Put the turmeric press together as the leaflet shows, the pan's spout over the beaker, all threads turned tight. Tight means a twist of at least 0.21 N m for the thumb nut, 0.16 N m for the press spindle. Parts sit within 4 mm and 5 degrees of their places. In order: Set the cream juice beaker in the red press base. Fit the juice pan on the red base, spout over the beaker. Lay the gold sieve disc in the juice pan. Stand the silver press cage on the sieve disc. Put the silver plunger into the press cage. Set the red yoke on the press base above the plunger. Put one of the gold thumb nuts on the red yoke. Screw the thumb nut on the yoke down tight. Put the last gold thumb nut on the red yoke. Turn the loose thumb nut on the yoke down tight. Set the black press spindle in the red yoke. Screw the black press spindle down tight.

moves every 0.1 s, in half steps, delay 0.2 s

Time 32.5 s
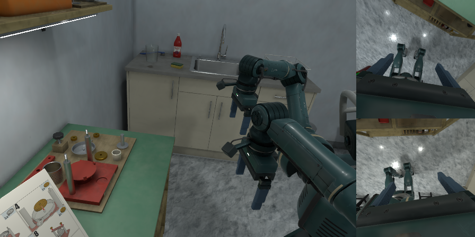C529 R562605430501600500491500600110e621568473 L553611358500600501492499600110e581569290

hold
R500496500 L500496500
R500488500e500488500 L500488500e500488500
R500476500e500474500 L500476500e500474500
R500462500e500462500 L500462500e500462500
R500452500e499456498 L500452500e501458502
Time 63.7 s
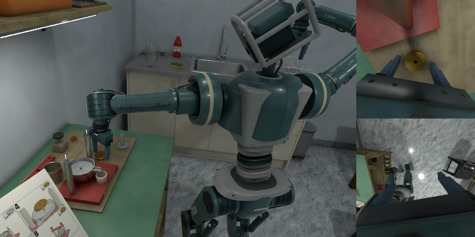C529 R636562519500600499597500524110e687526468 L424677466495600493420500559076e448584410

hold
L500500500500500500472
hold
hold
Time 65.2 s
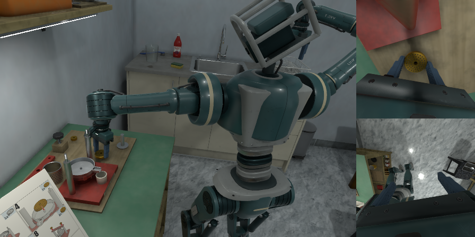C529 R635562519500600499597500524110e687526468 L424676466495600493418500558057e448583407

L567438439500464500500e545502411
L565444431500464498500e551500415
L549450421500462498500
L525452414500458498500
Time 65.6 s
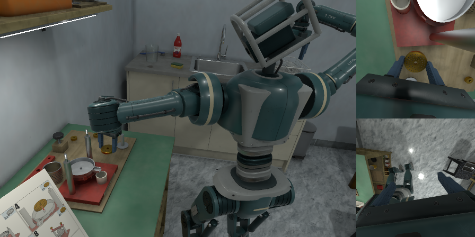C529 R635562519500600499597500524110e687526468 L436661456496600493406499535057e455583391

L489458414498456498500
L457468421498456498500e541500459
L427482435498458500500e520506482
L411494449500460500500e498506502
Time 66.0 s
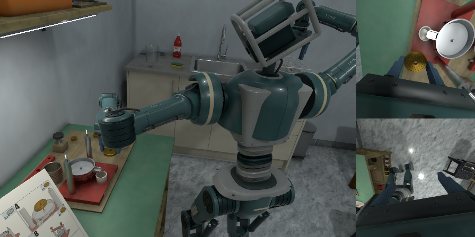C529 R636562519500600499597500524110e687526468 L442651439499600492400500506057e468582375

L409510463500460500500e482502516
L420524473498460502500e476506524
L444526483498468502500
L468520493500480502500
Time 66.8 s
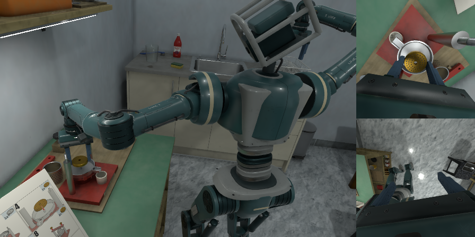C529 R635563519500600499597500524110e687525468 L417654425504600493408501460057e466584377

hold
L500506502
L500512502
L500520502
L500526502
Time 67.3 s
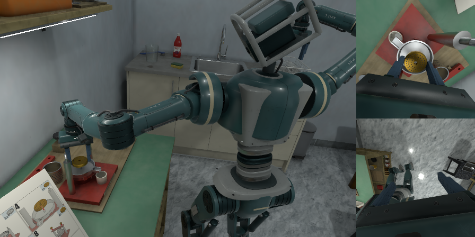C529 R636562519500600499597500524110e687525468 L417654425503600493408500460057e466584377

L500530502
L500528500
L500520500
L500512500
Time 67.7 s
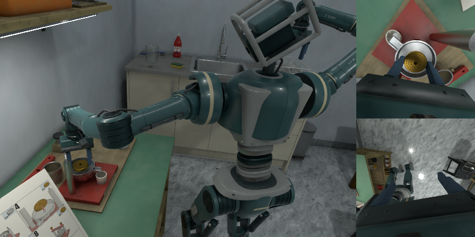C529 R636562519500600499597500524110e687525468 L417660426504600492408500460057e465584378

Le500508500
hold
hold
hold
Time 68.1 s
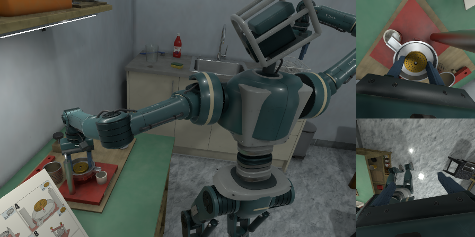C529 R636563519500600499597500524110e687526468 L417662426504600493408500460057e464585378

L500502500500500500510
L500502500500500500509
L500502500
hold
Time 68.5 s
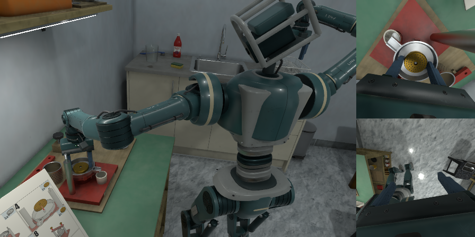C529 R636562519500600499597500524110e687526468 L417662426504600493409500460065e464585378

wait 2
L500492500
L500480500
L498454500500496500500
L490432500502490500519
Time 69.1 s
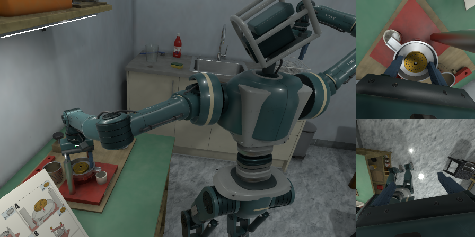C529 R636562519500600499597500524110e687526468 L417662426504600493408500460066e464585378

L468422501504480502500e498496502
L444428501504468502500e486502516
L418458503504462502500e467500539
L404496502504458504500e457502555
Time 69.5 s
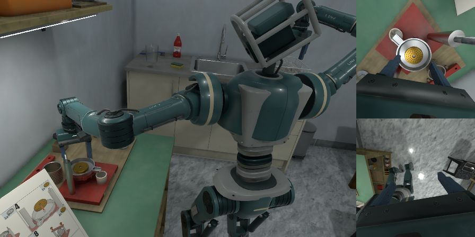C529 R636562519500600499597500524110e687526468 L414650425503600494412500453081e465584377

L408534501504458506500e459508557
L422558501504462506500e465506555
L450562499502472506500e475508540
L472546498502482504500
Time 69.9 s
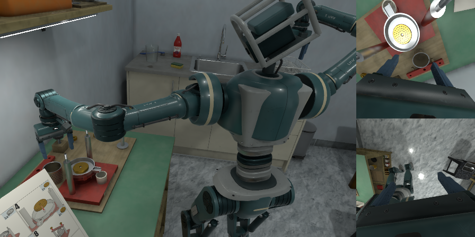C529 R635562519500600499597500524110e687526468 L396647426503600499429501429085e458584387

L490526498502492504500
hold
hold
hold
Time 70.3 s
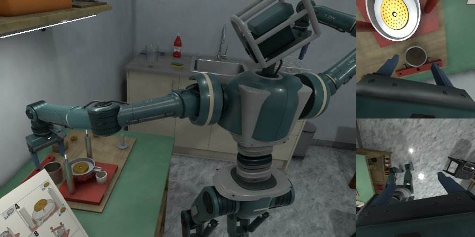C529 R636562519500600499597500524110e687526468 L389656426501600501440501420085e454585393

hold
L500508500
L500516500
L500530500
L500538500
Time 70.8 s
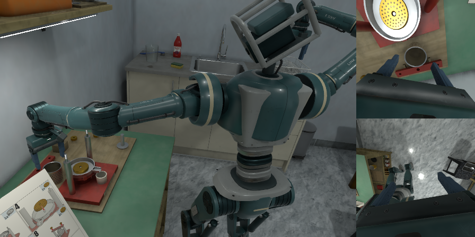C529 R636562519500600499597500524110e687526468 L389657426500600501440501420085e454585393

L498544498
L500540500
L500530500
L500518500
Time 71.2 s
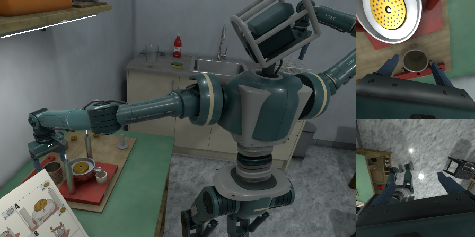C529 R636562519500600499597500524110e687526468 L389665426500600501440501420085e453586395

L500508500
hold
hold
L500500500500500500472
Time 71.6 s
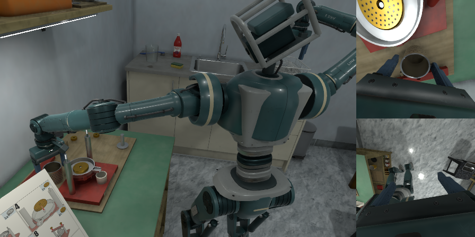C529 R636562519500600499597500524110e687526468 L389669426500600501440501420085e452586397

hold
hold
hold
hold
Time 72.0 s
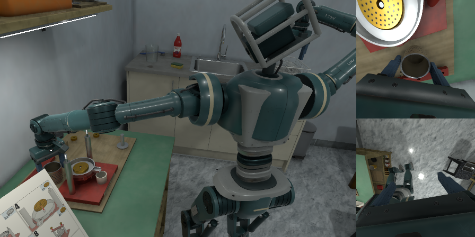C529 R636562519500600499597500524110e687526468 L389669426500600501440501420069e452586397

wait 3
L500492500
L500480500
L500456500
L502434500e510502478
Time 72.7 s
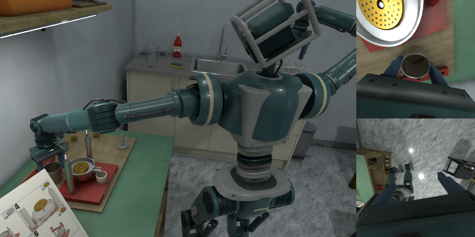C529 R636562519500600499597500524110e687526468 L389669426500600501440501420066e452586397

L508412500500504500500
L518404502500506500500
L538410499500512500500
L558424501500516498500
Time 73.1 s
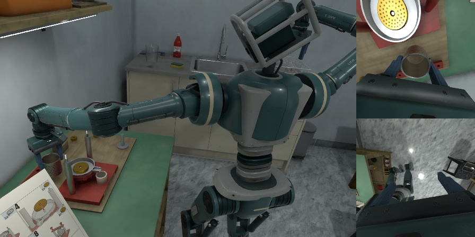C529 R635562519501600499597500524110e687526468 L390656426500600501439501420066e455586392

L580450501500518498500e539500445
L592476501500520498500e549508441
L588504501500520498500
L574522501500518498500
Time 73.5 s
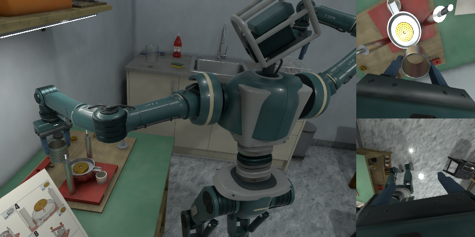C529 R636562519500600499597500524110e687526468 L401640426500600501432500427066e461584382

L548528501500514498500
L524520502502508498500
L510510502502504500500
hold
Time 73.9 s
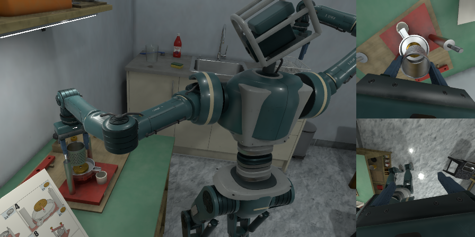C529 R636563519500600499597500524110e687526468 L416643426500600500423500436066e469584373

hold
L500500498
hold
hold
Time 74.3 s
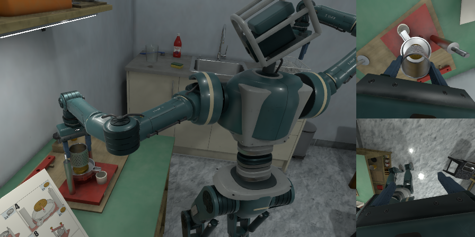C529 R636562519500600499597500524110e687526468 L417644426500600501422500438066e470585373

hold
L500504500
L500512500
L500520500
L500526500
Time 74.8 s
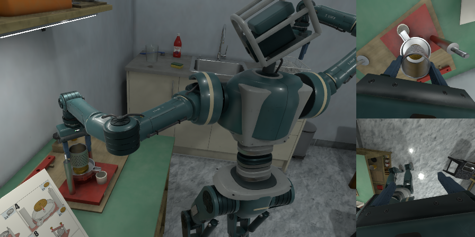C529 R636562519500600499597500524110e687526468 L417645426500600501422500438066e470585373

L500528498e498508502
L500528500e498508502
L500520500e498506502
L500510500e498502502
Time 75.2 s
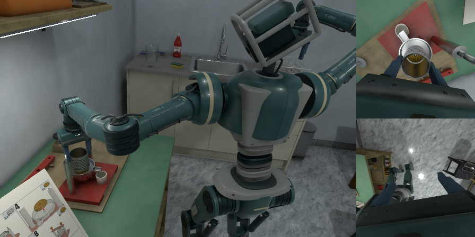C529 R636562519500600499597500524110e687526468 L417650425500600501422500438066e470585373

Le498500502
L502502500
hold
hold
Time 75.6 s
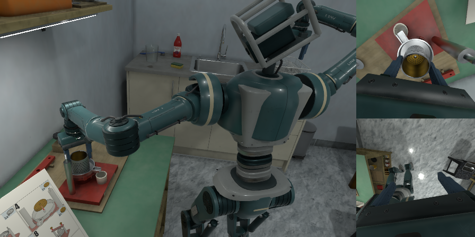C529 R636562519500600499597500524110e687526468 L417653425500600501422500438066e469586373

L500504500500500498512
hold
L500502500500500500500
hold
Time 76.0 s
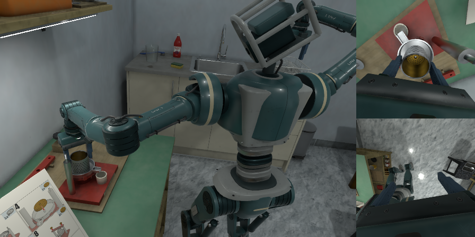C529 R636563519500600499597500524110e687526468 L417653425500600501422501438074e469586373

hold
hold
L500492500
L500482500
L504460502500504500500
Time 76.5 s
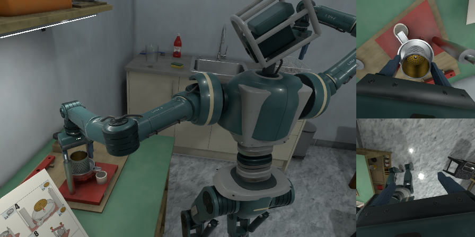C529 R636562519500600499597500524110e687526468 L417653426500600501422501438078e469586373

L510438506500508500460e506492494
L528430518500516500460e508494492
L550434529500524500460e508498494
L571454547500530500500
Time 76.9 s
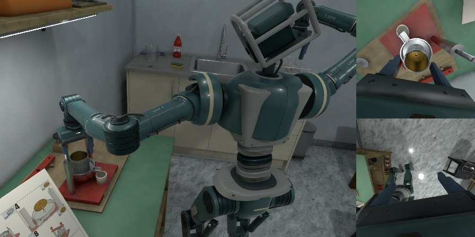C529 R636562519500600499597500524110e687526468 L418645426500600501420501440076e470584372

L581474563500530498500
L583496575498528498500e478498520
L577504587500528498500e466500531
L564514595500526498500e453500547
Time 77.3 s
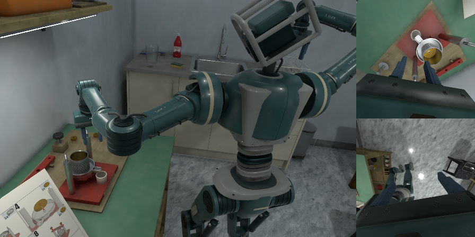C529 R636563519500600499597500524110e687525468 L431635435500600501410500456040e471583372

L550520599500524500500e443500565
L534526605500524500500
L522530608502526498500
L508538606502526498500
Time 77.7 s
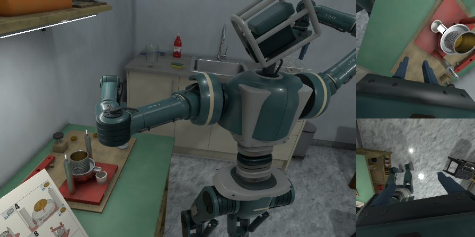C529 R636562519500600499597500524110e687526468 L445637454500600500403500474036e462583381

L496544604500526500500
L489552592500528500500
L485554578502530500500
L487546550502524500500
